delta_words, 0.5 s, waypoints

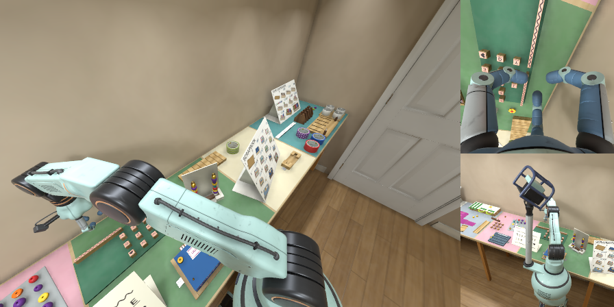R -530 592 270, -1 100 0, -52 -1 85, 33, tips 0 -25 132, 21 12 132, -21 12 133. Base. Camera 741, 0 67 74, 100 0 0

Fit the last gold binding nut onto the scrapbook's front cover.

R left 1 open 1t500500500i500500500m499501500 B500527500
